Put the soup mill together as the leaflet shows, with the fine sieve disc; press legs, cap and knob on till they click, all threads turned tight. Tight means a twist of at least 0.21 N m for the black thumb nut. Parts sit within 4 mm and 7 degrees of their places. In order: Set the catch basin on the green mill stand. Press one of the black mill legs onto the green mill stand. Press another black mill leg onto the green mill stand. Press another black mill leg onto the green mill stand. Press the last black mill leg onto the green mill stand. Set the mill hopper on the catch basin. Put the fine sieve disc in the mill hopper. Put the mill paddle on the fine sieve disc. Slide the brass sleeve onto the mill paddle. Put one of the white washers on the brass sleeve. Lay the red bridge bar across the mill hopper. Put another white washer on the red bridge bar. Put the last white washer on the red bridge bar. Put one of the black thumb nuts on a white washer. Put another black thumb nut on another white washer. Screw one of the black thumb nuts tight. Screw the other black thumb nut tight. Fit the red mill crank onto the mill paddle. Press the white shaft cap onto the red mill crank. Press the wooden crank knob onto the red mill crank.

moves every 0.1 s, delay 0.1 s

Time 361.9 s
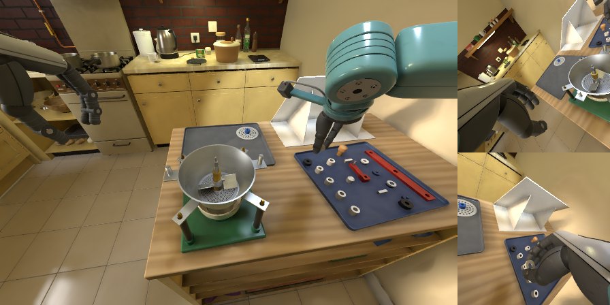C543 R551563326500600500571500571015t515531624i524561625m506563625e601509281 L440536303500600500484500401035t515478624i524428625m506428625e373521260

R450485488500498500500e458475507
R449486488500498500500e453474503
R449488489500498501500e453478501
R448490488500498501500e454486502
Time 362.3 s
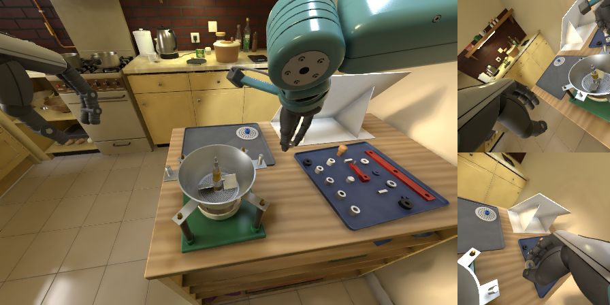C543 R529557320500600500569500573015t515531624i524561625m506563625e582498283 L440536303500600500484500401035t515478624i524428625m506428625e373521260

R448491488500497501500
R448494488
R449497488500499500500
R456502490
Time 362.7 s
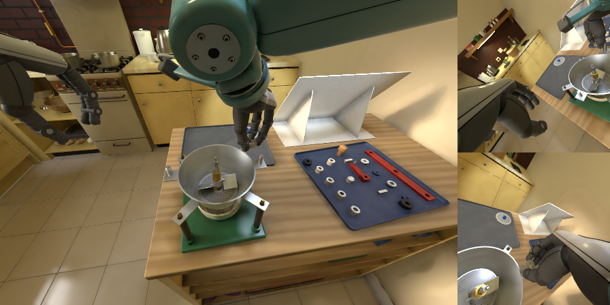C543 R507553315499600500566501575015t515531624i524561625m506563625e561493284 L440536303500600500484500401035t515478624i524428625m506428625e373521260

R465506492
R480507495
R492505498
hold
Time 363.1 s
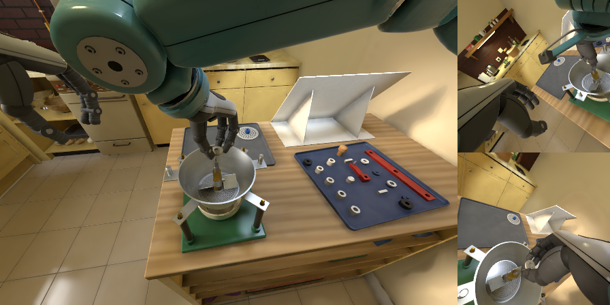C543 R492555311500600500566500575015t515531624i524561625m506563625e547495284 L440536303501600500484500401035t515478624i524428625m506428625e374521260

hold
hold
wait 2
R500503499
R500507499
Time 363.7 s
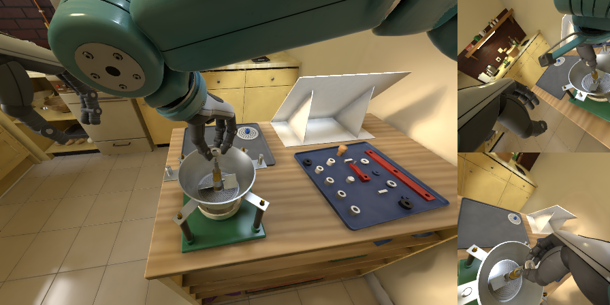C543 R492555311499600500566501575015t515531624i524561625m506563625e546495284 L440536303501600500484500401035t515478624i524428625m506428625e373521260

R500509499e500509507
R500510500e501510508
R500510500e501511508
R500509500e501510507
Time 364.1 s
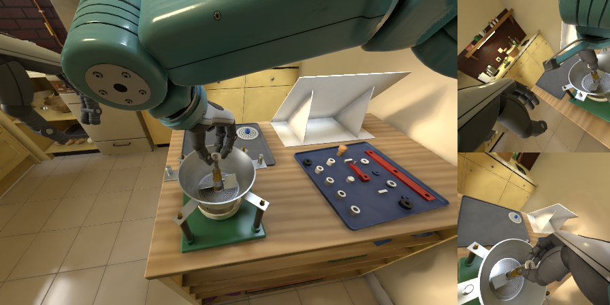C543 R492559311499600500566501575015t515531624i524561625m506563625e547498286 L440536303501600500484500401035t515478624i524428625m506428625e373521260

R500506500e501507505
R500504500
hold
hold
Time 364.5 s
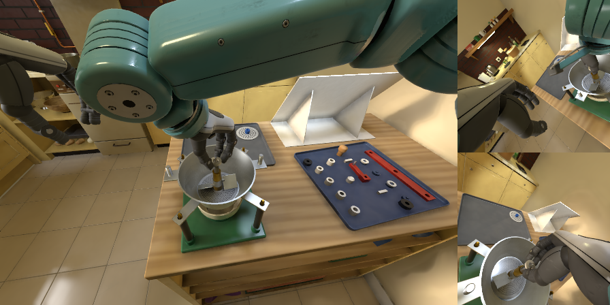C543 R492562311499600500566501575015t515531624i524561625m506563625e547501289 L440536303501600500484500401035t515478624i524428625m506428625e373521260

hold
R501504501
R501509501
R500513500
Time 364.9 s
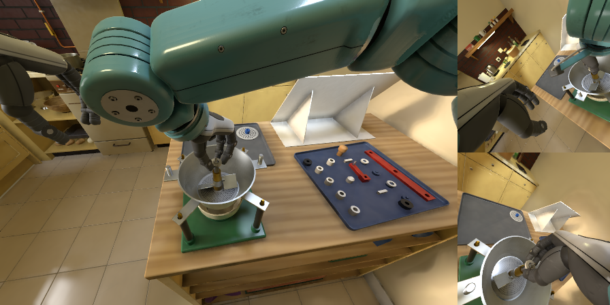C543 R492563311499600500566501575015t515531624i524561625m506563625e547502289 L440536303501600500484500401035t515478624i524428625m506428625e373521260

R500515500e500510506
R500512500e502513508
R500506500t501508498i499496499m500495498e501512507
R500503500t500503500i500499500m500498500
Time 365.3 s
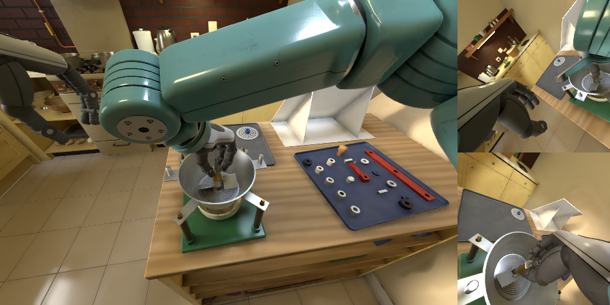C543 R492568311499600500566501575015t515531624i524561625m506563625e547506291 L440536303501600500484500401035t515478624i524428625m506428625e373521260

Rt500499500i500501500m500501500
Rt500499500i500501500
Rt500499500i500502500m500502500
Rt500498500i500503500m500503500
Rt500495500i500506500m500505500
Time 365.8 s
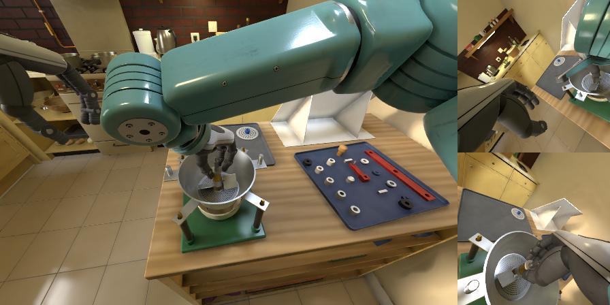C543 R492569311499600500566501575019t515529625i525562625m506564625e547507292 L440536303501600500484500401035t515478624i524428625m506428625e373521260

hold
Rt500497500i499503500m500502500
R500499500
R500493500
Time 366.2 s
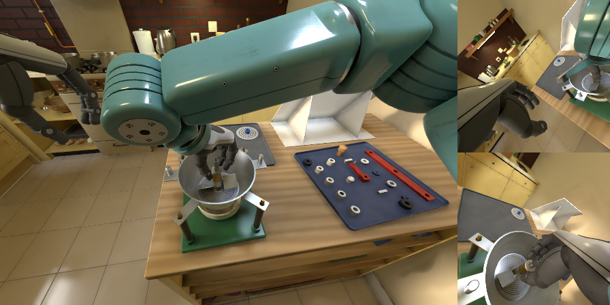C543 R492569311499600500566501575029t515525625i524568625m506569625e547507292 L440536303501600500484500401035t515478624i524428625m506428625e373521260

R500484500t501500500
R500476500
R500471500
R500473500
